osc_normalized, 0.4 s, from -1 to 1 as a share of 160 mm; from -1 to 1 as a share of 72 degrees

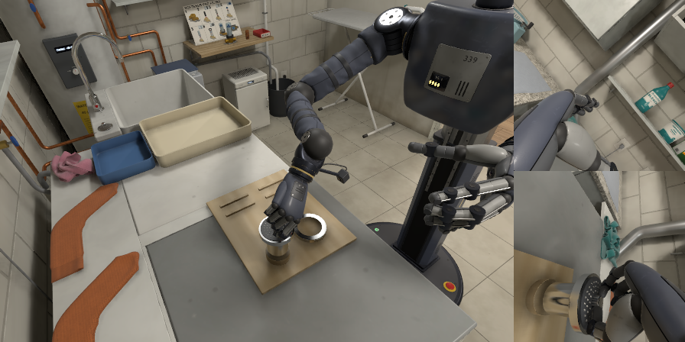R 657 -37 124, 49 -34 -80, 59 80 3, 6, tips 18 31 107, 19 61 108, 7 45 63, -10 43 56, -22 42 51. L 571 212 418, 72 -70 -2, -70 -72 -4, 96, tips 15 12 123, 21 -106 124, 4 -106 125, -13 -107 122, -28 -104 102. Base. Camera 904 351 684, -38 -67 -64, -84 54 -8

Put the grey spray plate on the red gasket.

[0.000, 0.000, 0.000, 0.000, 0.000, 0.000, 0.72, -0.004, -0.056, 0.015, -0.002, 0.063, 0.011, 0.000, 0.000, 0.000, 0.000, 0.000, 0.000, 0.000, 0.000, 0.000, 0.000, 0.000, 0.000, 0.000, 0.000, 0.000, -1.00, 0.000, 0.000, 0.000, 0.000, 0.000, 0.000, 0.000, 0.000, 0.000, 0.000, 0.000, 0.000, 0.000, 0.000, 0.000, 0.000, 0.000, 0.000]
